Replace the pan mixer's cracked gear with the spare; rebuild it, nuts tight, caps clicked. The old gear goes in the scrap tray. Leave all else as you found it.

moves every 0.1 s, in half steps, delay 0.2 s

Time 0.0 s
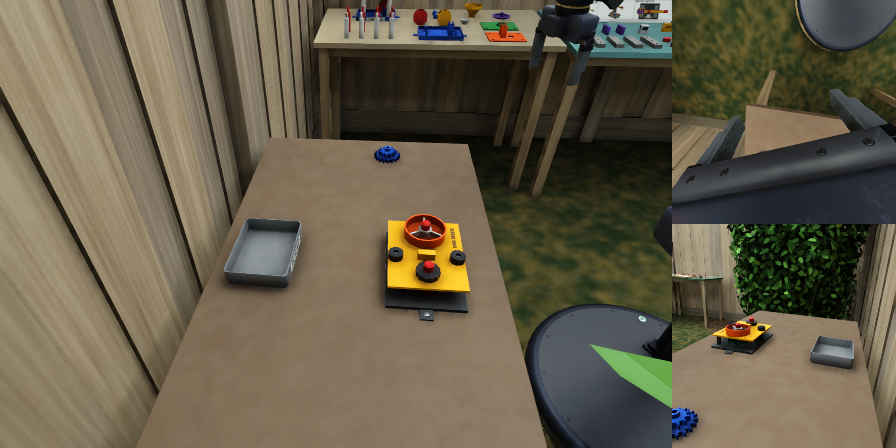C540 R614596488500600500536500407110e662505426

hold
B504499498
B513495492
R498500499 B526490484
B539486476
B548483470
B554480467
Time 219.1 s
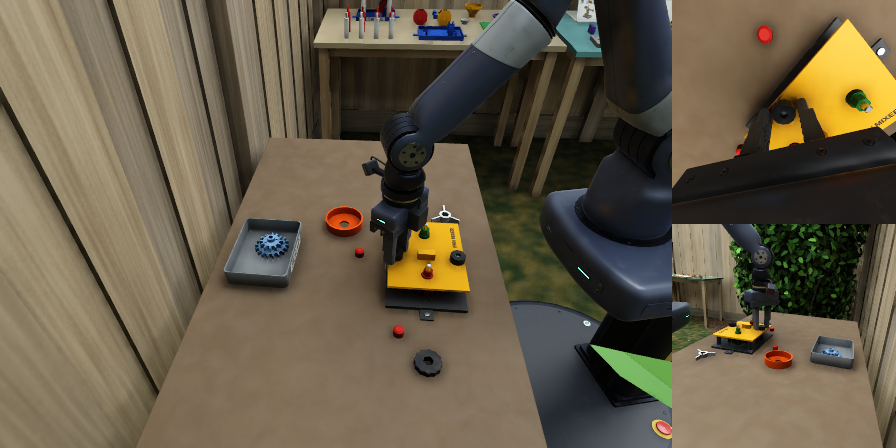C540 R521643394500600500548500588034e572517400

hold
R501498502500500500466
hold
hold
hold
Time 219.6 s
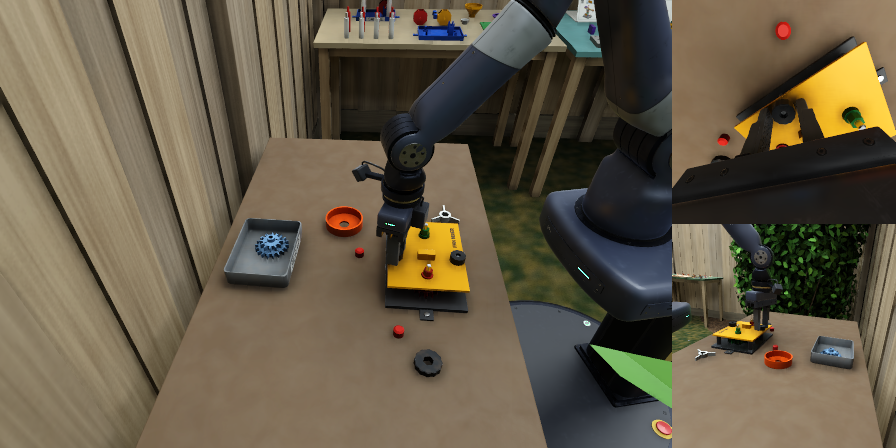C540 R521643394500600500539500592025e572517400

R501498502500508500500
R501498502500544500500
R501498502500582500500
R501498502500602500500
R501498502500606500500
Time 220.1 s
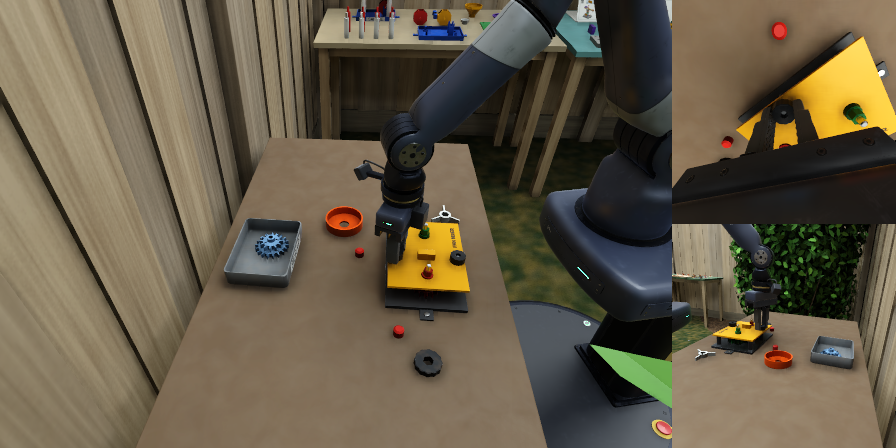C540 R521643394500600500558500581025e572517400

R501498502500604500500
R501498502500606500500
R501498502500606500500
R502500504500606500500
R502500504502604499500
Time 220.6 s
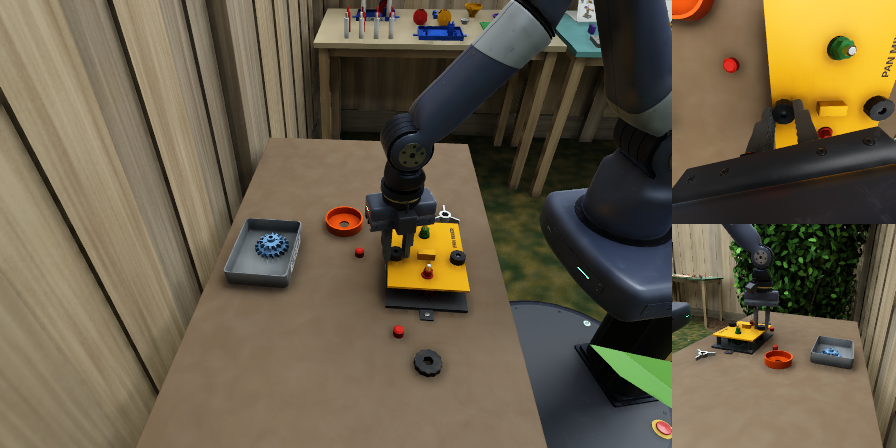C540 R521643394500600500600500507025e572517400

R504500503502604499500
R504498503502606499500
R504498503502604499500
R504498503502606499500
R504498503502604499500
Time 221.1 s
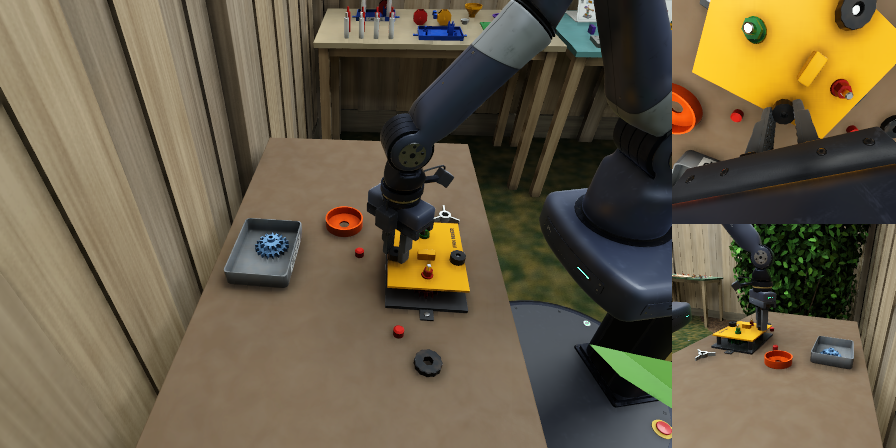C540 R521643394500600500561500421025e572517400

R504498503502604499500
R503498501500604500500
R503500501500606500500
R503500501500606500500
R503500501500604500500
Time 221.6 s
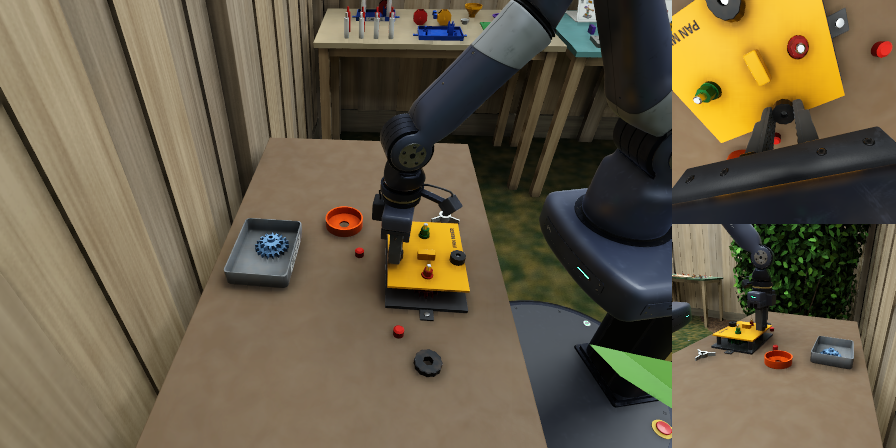C540 R521643394500600500468500405025e572517400

R503500501500606500500
R503500501500604500500
R503500501500604500500
R503500501500604500500
R503500501500604500500
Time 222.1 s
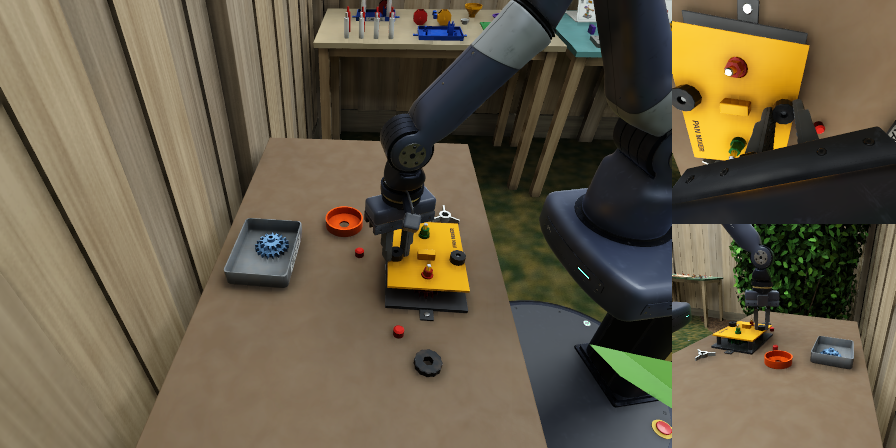C540 R521643394500600500403500474025e572518400

R503500501500606500500
R503500501500606500500
R503500501500604500500
R503500501500598500500
R501500502500562500500
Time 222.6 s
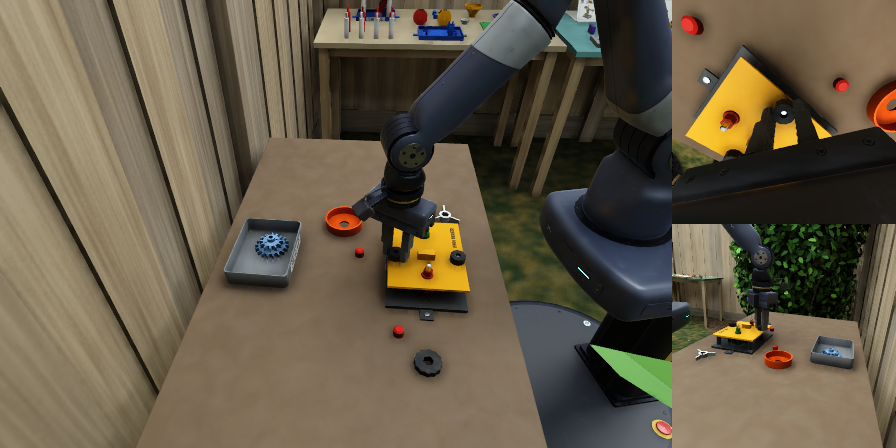C540 R521643394500600500425500566025e572518400

R501500502500522500500
hold
hold
R501500502500500500510
R501500502500500500509
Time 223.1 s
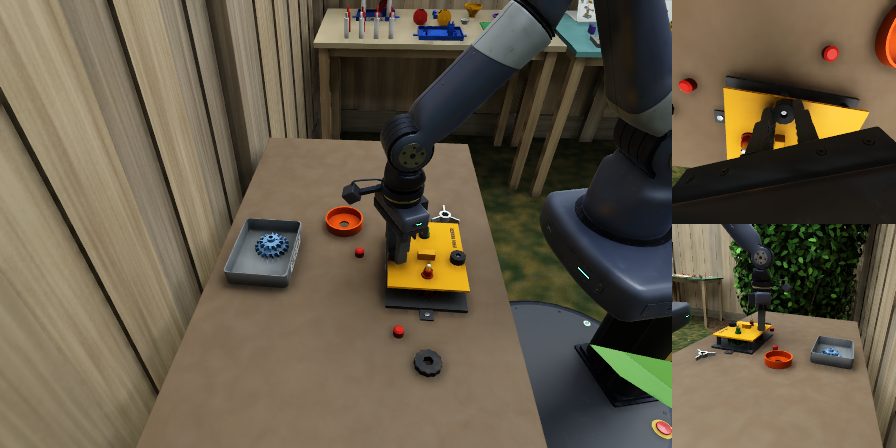C540 R521643394500600500463500593025e572518400

hold
R500498500
R502498499500492500500
R502498499500456500500
R501498502500418500500
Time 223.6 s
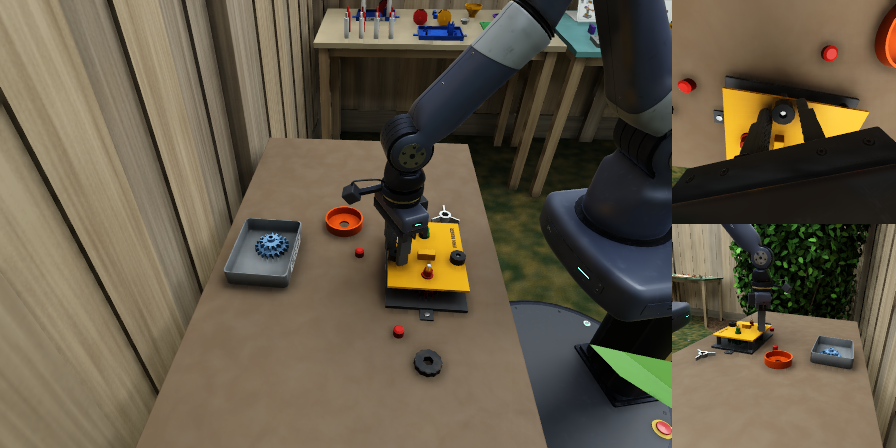C540 R521643394500600500463500593034e572518400

R501498502500400500500
R501498502500394500500
R502500499500394500500
R500500500499394498500
R501500502499396498500
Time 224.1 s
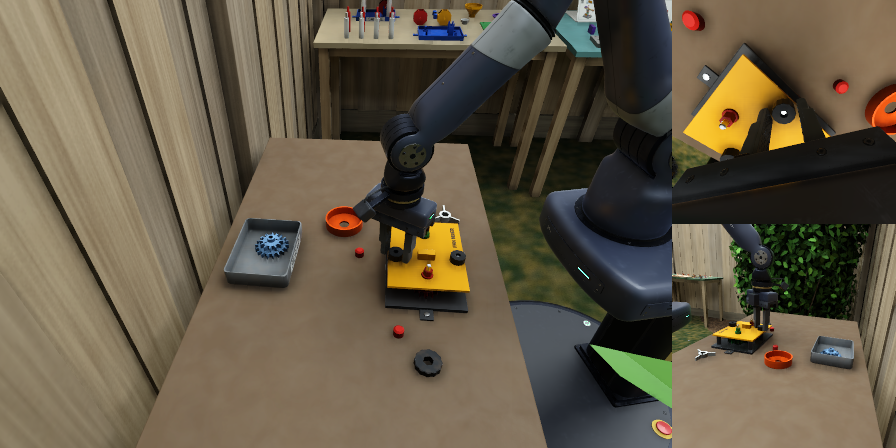C540 R521643394500600501407500538034e572518400

R501498502498396501500
R503498501498396501500
R503498501500396500500
R500500500500396500500
R500500500500394500500
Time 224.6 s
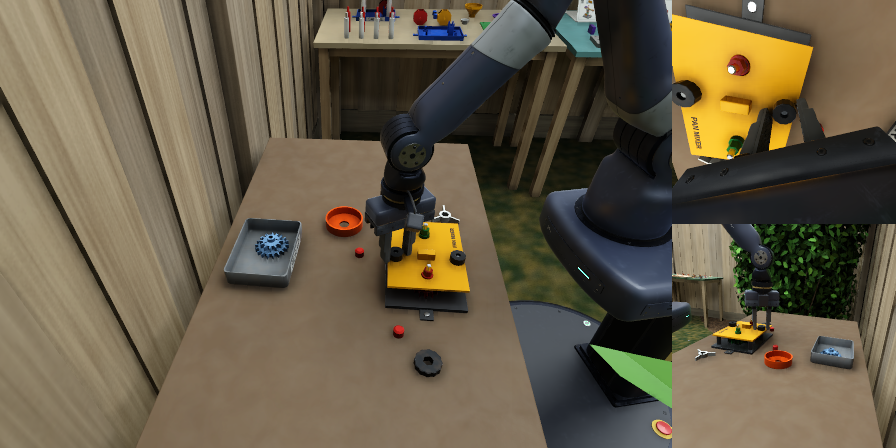C540 R521643394500600500412500452034e572518400

R501498502500396500500
R501498502500394500500
R501498502500394500500
R503500501500396500500
R502500499500396500500
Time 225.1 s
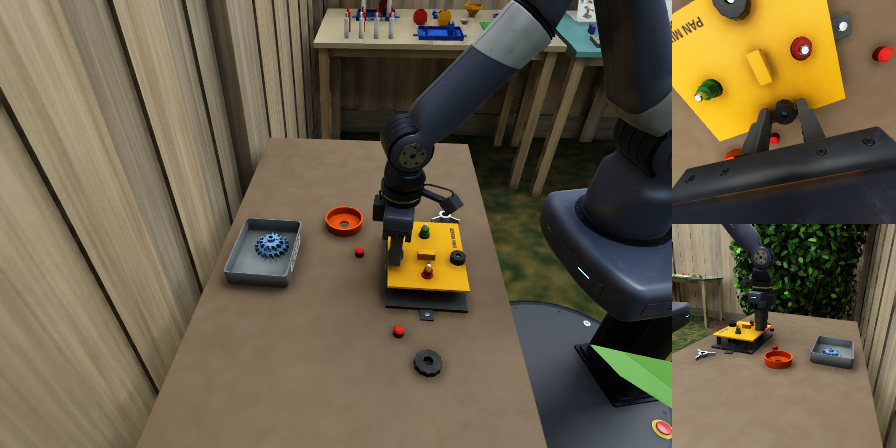C540 R521643394500600500501500400034e572518400

R500498500500396500500
R501498502500396500500
R501498502500394500500
R501500502500394500500
R500500500500396500500
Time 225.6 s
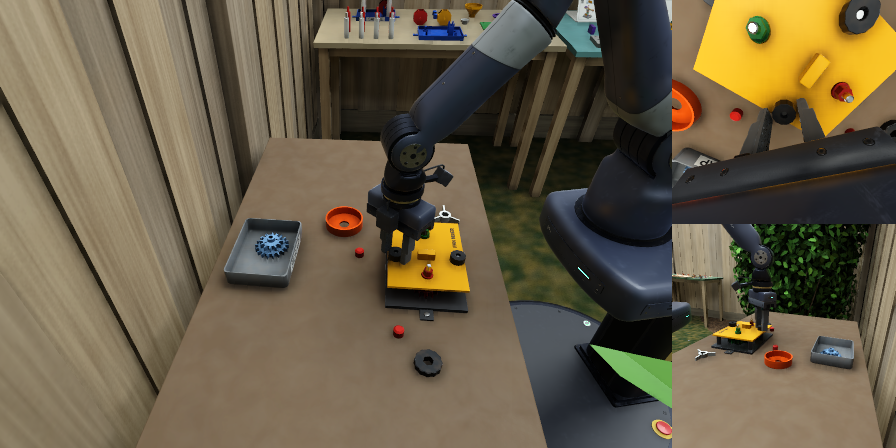C540 R521643394500600500578501437034e572517400

R502500499500396500500
R503498501500396500500
R503498501500394500500
R501498502500394500500
R500500500500396500500
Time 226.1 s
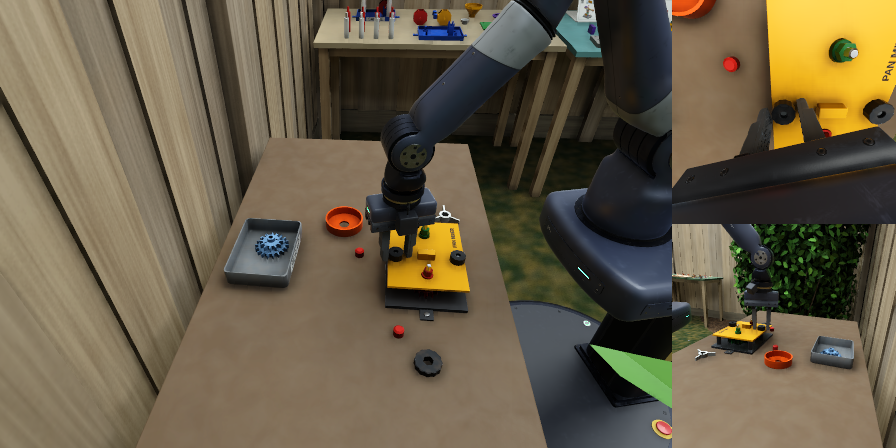C540 R521643394500600500592500539034e572517400

R500500500500402500500
R503498501500438500500
R503498501
hold
hold
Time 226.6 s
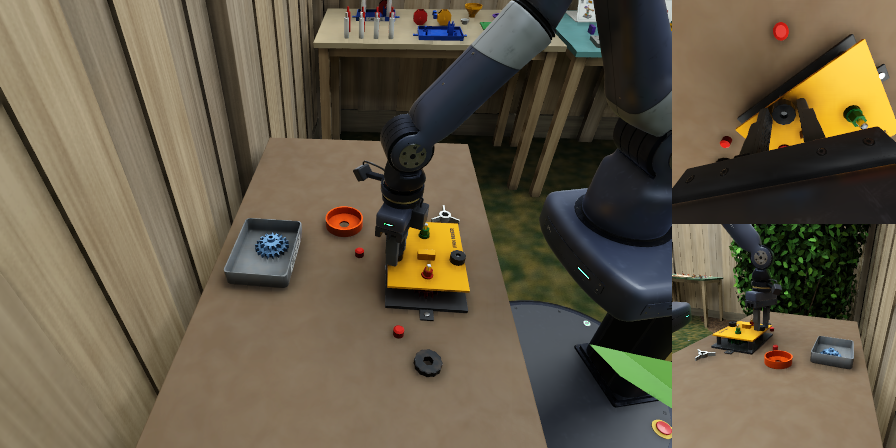C540 R521643394500600500541500591034e572517400

R501500502500500500466
hold
hold
R501498502
hold
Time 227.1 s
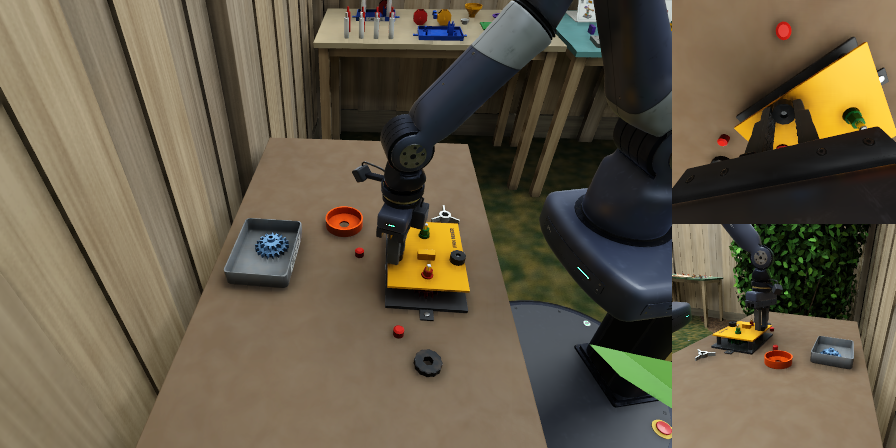C540 R521643394500600500539500592025e572518400

hold
R501498502500524500500
R501498502500564500500
R501498502500592500500
R501498502500602500500
R501498502500604500500
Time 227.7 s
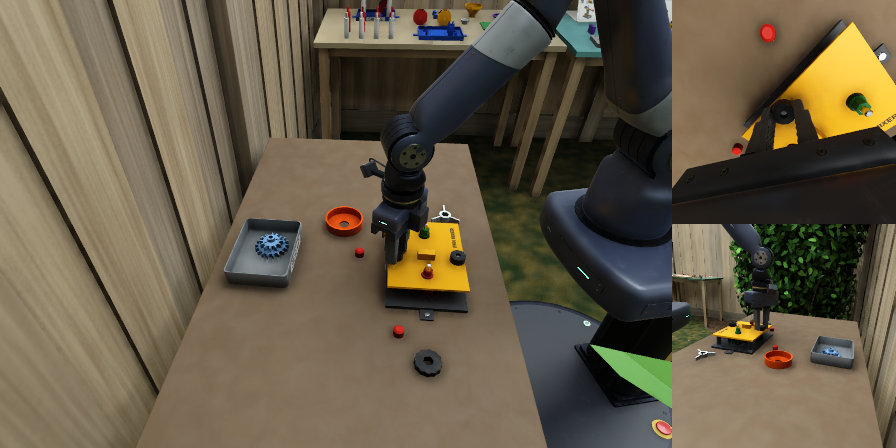C540 R521643394500600500565500576025e572518400

R501498502500602500500
R501498502500606500500
R502498504500606500500
R502498504500604500500
R502498504500602500500
